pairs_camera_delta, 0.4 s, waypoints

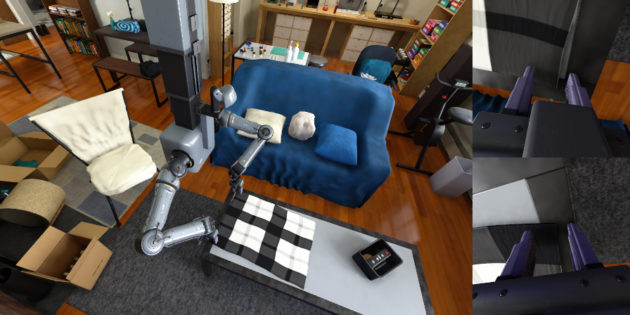R -150 514 1272, 10 72 69, -91 -21 35, 45. L 10 250 1524, 10 72 69, -91 -21 36, 45. Base. Camera 1310, 5 -67 -74

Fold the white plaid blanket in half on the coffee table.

R: position x=+20 y=+6 z=-7 rotation rx=-0.1 ry=+0.2 rz=-0.2 grip=-1 | L: position x=+19 y=+5 z=-7 rotation rx=-0.1 ry=+0.1 rz=-0.2 grip=-1 | base forward=+0 left=+0 turn_left=+0.0
